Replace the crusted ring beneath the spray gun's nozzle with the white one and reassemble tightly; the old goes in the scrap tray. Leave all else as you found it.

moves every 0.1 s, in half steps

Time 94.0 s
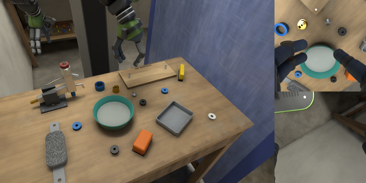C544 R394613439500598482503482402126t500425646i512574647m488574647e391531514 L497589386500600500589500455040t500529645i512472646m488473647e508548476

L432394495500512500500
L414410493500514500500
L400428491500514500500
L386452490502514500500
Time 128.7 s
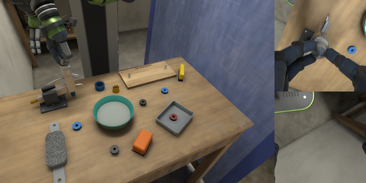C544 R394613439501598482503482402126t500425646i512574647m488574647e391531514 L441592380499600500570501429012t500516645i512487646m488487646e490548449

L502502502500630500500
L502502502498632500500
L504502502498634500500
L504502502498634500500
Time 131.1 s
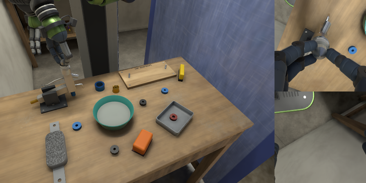C544 R394613439501598482503482402126t500425646i512574647m488574647e391531514 L440592381500600501570501429012t500517645i512487646m488488645e490548449

L502498504498630500500t500488495i500509496m500507497
L502498502498634500500t500489496i500508497m500505498
L502498502498634500500t500490496i500507497
L502498502498632502500m500504498
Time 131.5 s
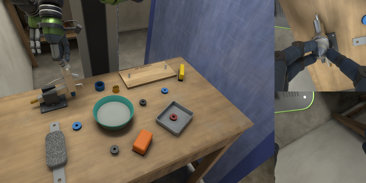C544 R394613439501598482503482402126t500425646i512574647m488574647e391531514 L440592381501600501499501400012t500517645i512487646m488488645e499549457

L502498502498626502500t500493497i500505498m500503499
L502498502498590504500t500497499i500502499m500501499
L502498500498540502500t500501500i500499500m500499500
L502498502498472502500t500502500i500498500m500498500
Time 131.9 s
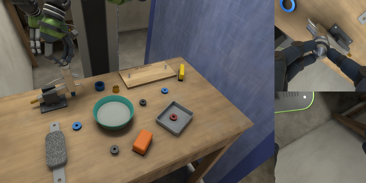C544 R394613439500598482503482402126t500425646i512574647m488574647e391531514 L440592381500600500455501411015t500519645i512486646m488487645e503550461

L502498502500418500500t500503500i500497500m500497500
L500500502500386500500t500504500i500496500m500496500
L500500498498372500500t500504500i500493500m500493501
L500498498498368500500t500504500m500494501
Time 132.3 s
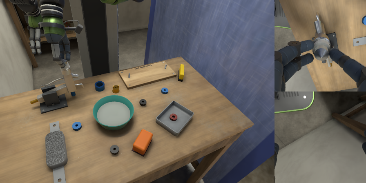C544 R394613439500598482503482402126t500425646i512574647m488574647e391531514 L441592381500600501519501402025t500524645i512481646m488482646e500549458

L498498498498368500500t500496500i500504500m500502501
L498498500498368500500t500496500i500504500
L500498500500376498500t500495500
L500498500500412498500t500495500i500503500m500503500
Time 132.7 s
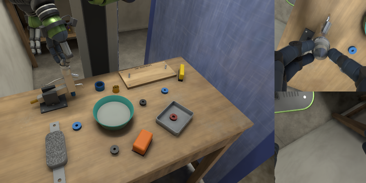C544 R394613439500598482503482402126t500425646i512574647m488574647e391531514 L440592381499600500582500442019t500520645i512484646m488484647e491548450

L500498500500452498500
L502498500500484500500t500498499i500501500m500502499
L502498502500504500500t500493497i500504499m500506498
L502498502500546500500t500488495i500508497m500509497
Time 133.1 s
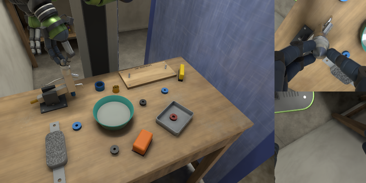C544 R394613439500598482503482402126t500425646i512574647m488574647e391531514 L440592381500600500587500451014t500518645i512486646m488487646e488547447

L500500502500588500500t500487494i500510496m500510496
L502498504500618500500t500487494
L502498504500628500500t500486494i500510496m500510496
L502498504500632500500t500485494i500511496
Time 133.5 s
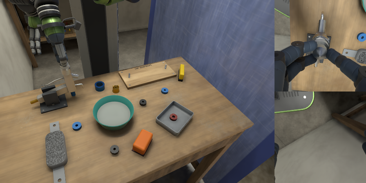C544 R394613439501598482503482402126t500425646i512574647m488574647e391531514 L440592381500600501537501407012t500517644i512487645m488489645e495549454

L502498504498632502500t500484494i500512496m500511496
L502498502498632502500
L502496502498626502500t500488495i500508497m500508497
L502496502498590502500t500496499i500503499m500502499
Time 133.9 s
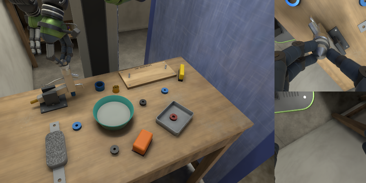C544 R394613439501598482503482402126t500425646i512574647m488574647e391531514 L440592381501600501463501407012t500517644i512487646m488489645e502550460

L502498500498540502500t500501500i500499500m500499500
L502498500498474502500t500502500i500498500m500498500
L502500502500418502500t500503500i500497500m500497500
L502500502500384500500t500503500i500496500m500496500
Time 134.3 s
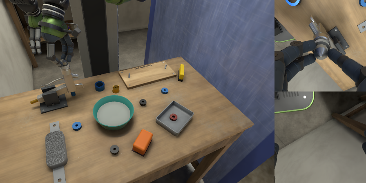C544 R394613439500598482503482402126t500425646i512574647m488574647e391531514 L440592381500600501480501402019t500521645i512485646m488486646e503550460

L500498500498372500500
L498498498498368500500
L498498498498368500500t500497501i500503501m500502501
L500498498498368500500
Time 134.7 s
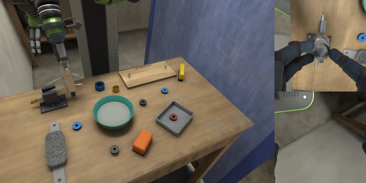C544 R394613439500598482503482402126t500425646i512574647m488574647e391531514 L440592381499600500556501417020t500521645i512483647m488484646e495549454

L500498500500376498500t500496500
L500498500500412498500t500499500m500501500
Lt500494498i500505498m500505498
Lt500488495i500509496m500509496
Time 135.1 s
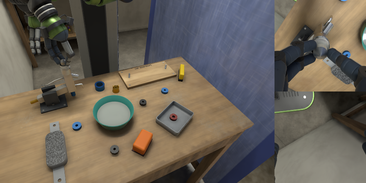C544 R394613439501598482503482402126t500425646i512574647m488574647e391531514 L440592381500600500587500452016t500519645i512486647m488486646e488547447

Lt500486494i500510496m500510496
L502498502500500500500t500488495m500508497
L502496502500508500500t500488495i500510496m500508497
L500498502500544500500
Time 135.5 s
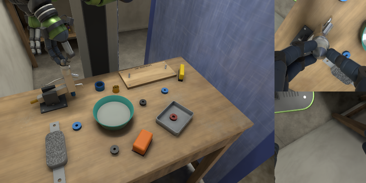C544 R394613439500598482503482402126t500425646i512574647m488574647e391531514 L440592381500600500588500452012t500517644i512487646m488488645e488547447

L500498504500586500500t500487495m500509497
L502498504500616500500
L502496504500628502500
L502496502498630502500
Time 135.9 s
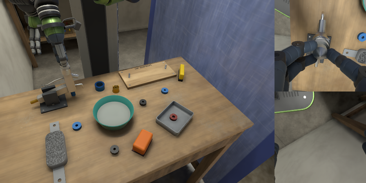C544 R394613439501598482503482402126t500425646i512574647m488574647e391531514 L440592381500600501537501407012t500517644i512487646m488489646e495549454

L502498502498632502500
L504498502498632502500
L504496502498624502500t500491497i500507497m500505498
L502496502496588502500t500497499i500502499m500502499
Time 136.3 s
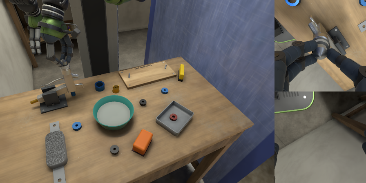C544 R394613439501598482503482402126t500425646i512574647m488574647e391531514 L440592381501600501463501407012t500517645i512487646m488489646e502550460

L502498500498540502500t500501500i500499500m500499500
L502498500498474502500t500502500i500498500m500498500
L502498500500418500500t500503500i500497500m500497500
L502500502500384500500t500503500i500496500m500496500
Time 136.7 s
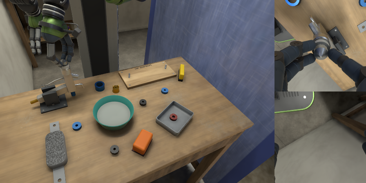C544 R394613439500598482503482402126t500425646i512574647m488574647e391531514 L441592381500600501480501402019t500521645i512484646m488486646e503550461

L500498500500372500500t500505500i500494500m500493500
L498498498498368500500t500505500i500495500m500493500
L498498498498368500500t500497501i500504501m500503501
L498498500498368498500i500504501m500503501
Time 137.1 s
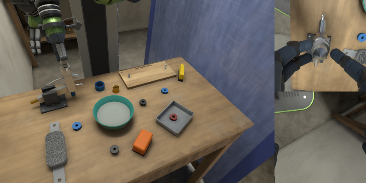C544 R394613439500598482503482402126t500425646i512574647m488574647e391531514 L440592381499600500547501412027t500524645i512480646m488480646e495549454

L500498500500376498500i500505500m500504500
L500498500500412498500t500494500m500503500
L502498500500452500500t500496499i500503499m500503499
L502500500500484500500t500491497i500507498m500507498
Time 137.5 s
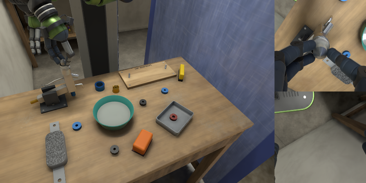C544 R394613439501598482503482402126t500425646i512574647m488574647e391531514 L440592381500600500588500453015t500518646i512485646m488486646e488547447

L502500502500504500500t500491496i500507498
L500500502500546500500m500505498
L500498504500588500500t500493497i500507498
L502498504500618500500
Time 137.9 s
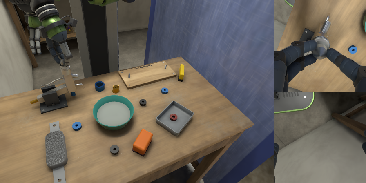C544 R394613439501598482503482402126t500425646i512574647m488574647e391531514 L440592381500600500569500428013t500517645i512487646m488488645e490548450

L502498502500628500500t500491496i500507497m500505498
L502498502500630500500t500489496i500507497
L502498502498632502500i500508497m500506498
L502498502498632502500t500487496i500509497m500507498
